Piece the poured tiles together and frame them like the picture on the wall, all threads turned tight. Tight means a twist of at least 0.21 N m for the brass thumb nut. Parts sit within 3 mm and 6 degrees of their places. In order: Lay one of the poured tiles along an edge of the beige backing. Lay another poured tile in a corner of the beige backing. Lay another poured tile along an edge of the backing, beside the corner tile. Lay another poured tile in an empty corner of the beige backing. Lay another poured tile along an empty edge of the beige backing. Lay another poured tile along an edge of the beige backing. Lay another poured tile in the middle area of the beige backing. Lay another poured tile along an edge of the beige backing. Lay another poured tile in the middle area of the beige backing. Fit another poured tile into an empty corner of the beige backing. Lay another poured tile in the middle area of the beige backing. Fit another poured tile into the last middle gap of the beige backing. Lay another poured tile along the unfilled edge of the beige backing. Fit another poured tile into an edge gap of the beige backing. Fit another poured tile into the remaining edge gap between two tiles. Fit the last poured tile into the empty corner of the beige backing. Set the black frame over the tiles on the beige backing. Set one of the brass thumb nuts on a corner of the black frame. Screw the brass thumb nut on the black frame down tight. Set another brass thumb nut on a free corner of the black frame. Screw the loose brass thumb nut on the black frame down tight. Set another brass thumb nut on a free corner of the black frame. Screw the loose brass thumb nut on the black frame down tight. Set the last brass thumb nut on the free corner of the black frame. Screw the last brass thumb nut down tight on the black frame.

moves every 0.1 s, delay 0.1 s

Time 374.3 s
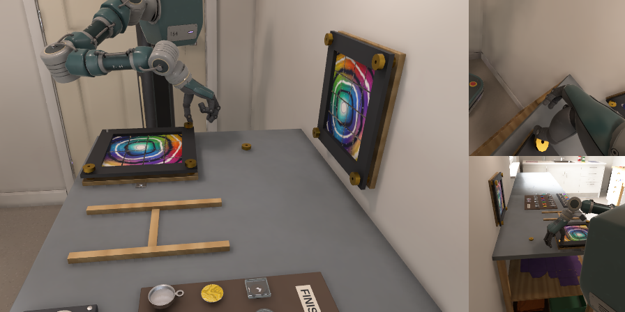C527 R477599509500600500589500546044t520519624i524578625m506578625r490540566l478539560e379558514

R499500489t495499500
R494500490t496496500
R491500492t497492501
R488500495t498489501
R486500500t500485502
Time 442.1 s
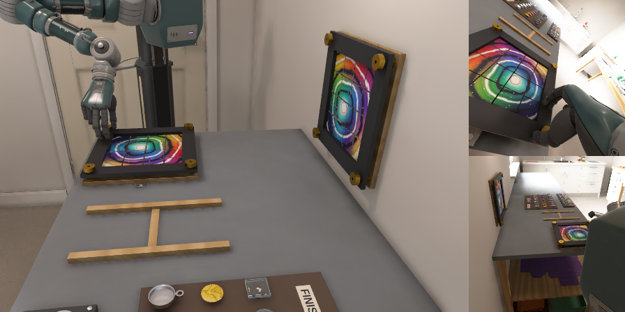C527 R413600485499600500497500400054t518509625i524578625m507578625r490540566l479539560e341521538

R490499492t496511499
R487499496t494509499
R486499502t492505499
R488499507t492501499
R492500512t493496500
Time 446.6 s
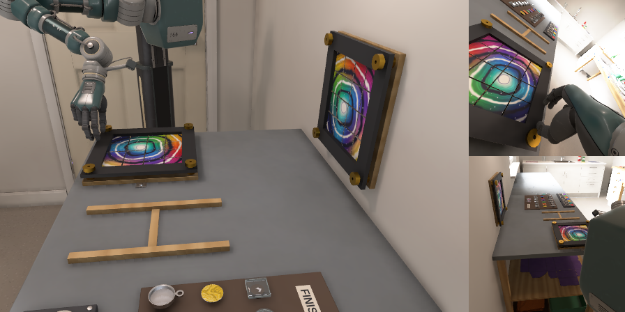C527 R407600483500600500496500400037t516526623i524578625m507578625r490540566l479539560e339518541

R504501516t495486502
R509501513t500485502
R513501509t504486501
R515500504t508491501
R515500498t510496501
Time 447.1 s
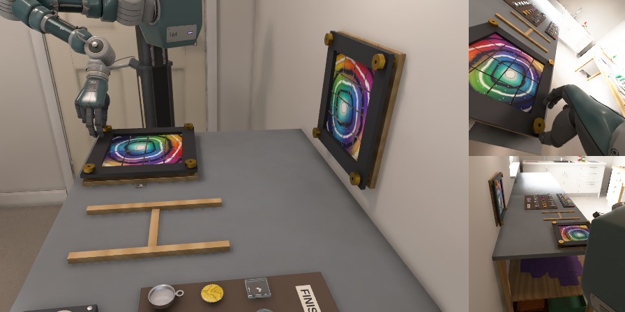C527 R409600488499600500496500400053t506510624i524578625m507578625r490540566l479539560e339518542

R511499493t510502501
R506500489t507506500
R501499489t504509500
R496500490t501510500
R492499493t498510500
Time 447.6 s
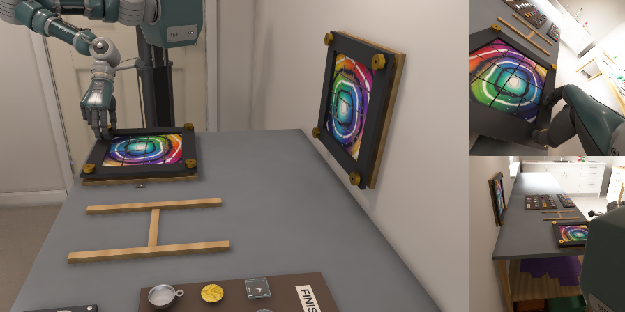C527 R413600484499600500496500400053t520510625i524578625m507578625r490540566l479539560e341521537

R488499496t496508500
R487500500t494507499
R487500505t492503499
R490500511t490500500
R494501514t491495500
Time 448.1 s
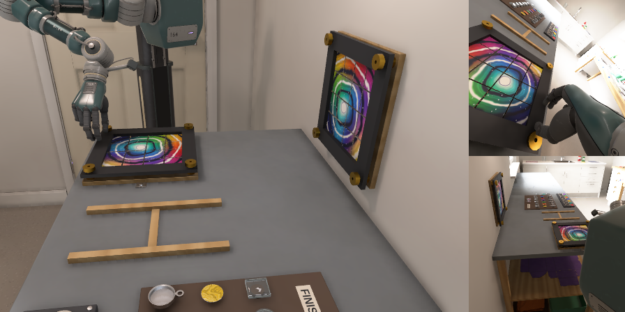C527 R408600482500600500496500400039t520524623i524578625m507578625r490540566l479539560e340519540

R498501516t492491501
R503501516t495487501
R509501513t498484502
R513501510t503483502
R516501504t506487501
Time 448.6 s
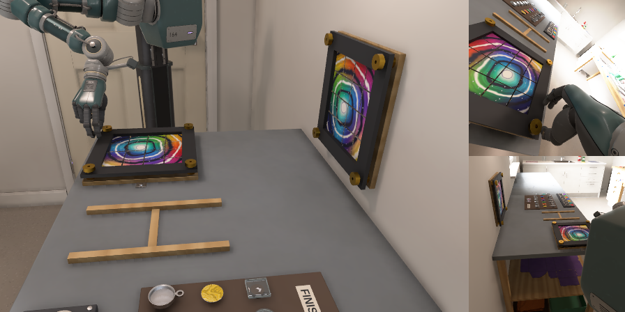C527 R407600487499600500496500400044t504519623i524578625m507578625r490540566l479539560e338518542

R515500500t510493501
R510500498t512499501
Rt511505501
R501500500t507507501
Rt503508500
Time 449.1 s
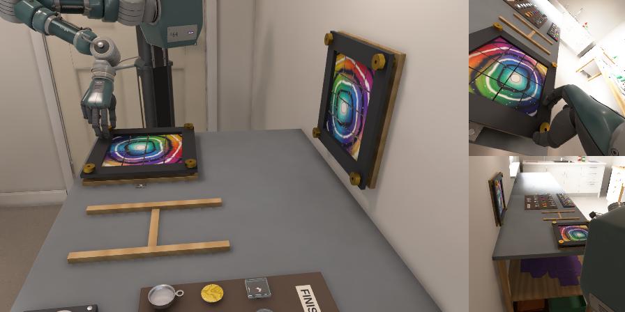C527 R412600487499600500497500400055t517508625i524578625m507578625r490540566l479539560e341520539

Rt501508500
Rt499507500
Rt498507500
R500499499t497507499
R501499496t496507499
R501499494t495508499
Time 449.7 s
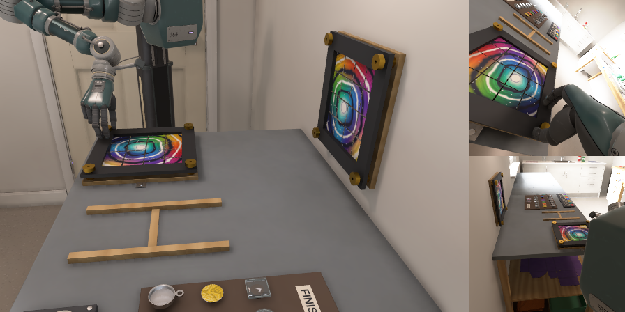C527 R412600487500600500496500400050t520513625i524578625m507578625r490540566l479539560e341520539

R501499493
R499499494t494508499
R497499494t493508499
R496499495t493506499
R494499495t492505499
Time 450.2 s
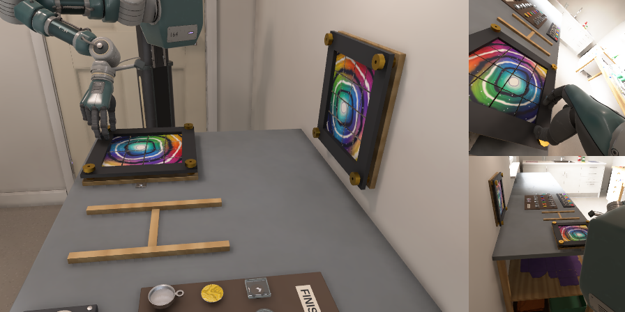C527 R413600484500600500496500400046t519517624i524578625m507578625r490540566l479539560e341521538

R492499497t491503499
R492500499t491500499
R493500501t492497500
R493500502t494494500
R493500504t495492501
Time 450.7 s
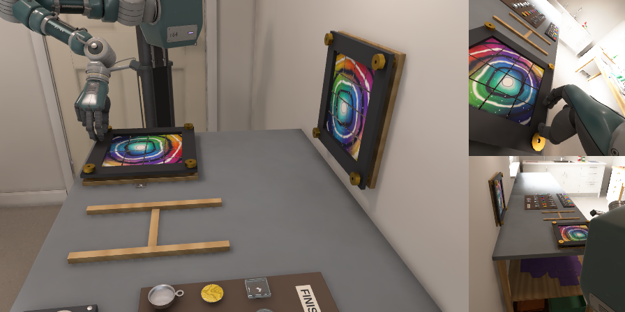C527 R410600482500600500496500400039t513524623i524578625m507578625r490540566l479539560e340520539

R494500505t497491501
R496500507t499490501
R497500508t500488501
R498500510t502487501
R499500510t503486501
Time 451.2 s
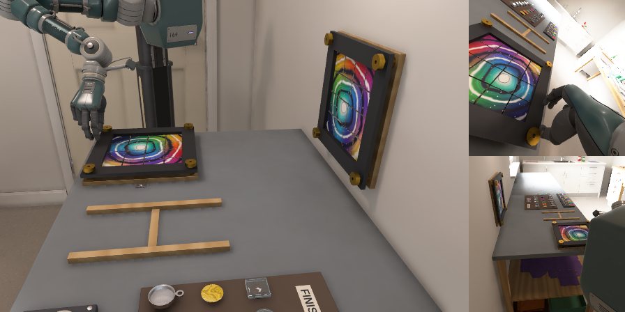C527 R407600483499600499496499400041t509522623i524578625m507578625r490540566l479539560e339518541

R502501510t505486501
R504501510t506488501
R506500509t509491501
R506500508t510495501
R507500505t511499500
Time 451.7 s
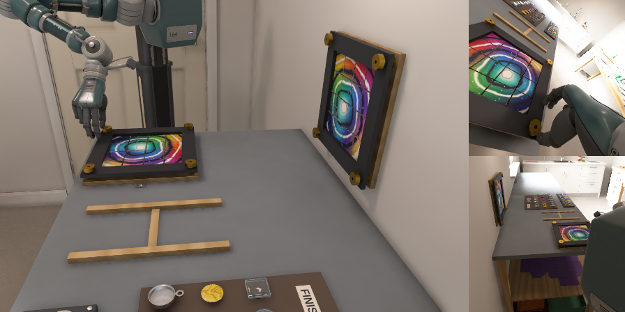C527 R407600487499600500496500400055t510508624i524578625m507578625r490540566l479539560e338517542

R508500504t509503500
R508500502t506506500
R507500501t504509500
R507500499t501510500
R506499498t500510500
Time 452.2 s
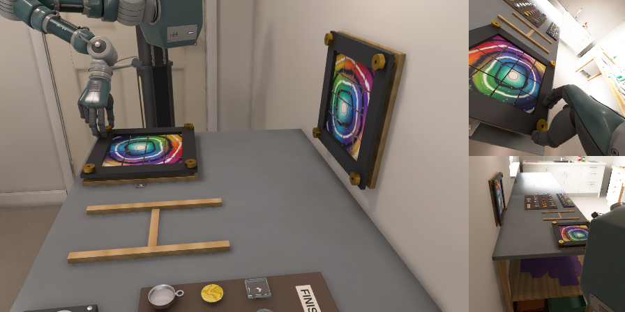C527 R410600488499600500497500400055t520508624i524578625m507578625r490540566l479539560e339518541

R506499497t499511500
R504499496t497510500
R503500494t496510499
R501499494t495509499
R500499494t495509499
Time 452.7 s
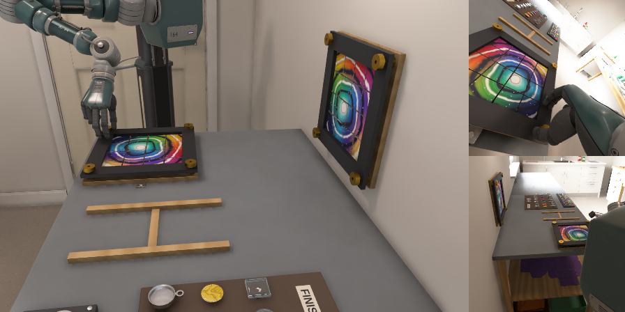C527 R413600486500600500497500400048t520515625i524578625m507578625r490540566l479539560e341520538

R497499494t494507499
R496500495t493505499
R495500496
R494500498t492500500
R493500499t492498500
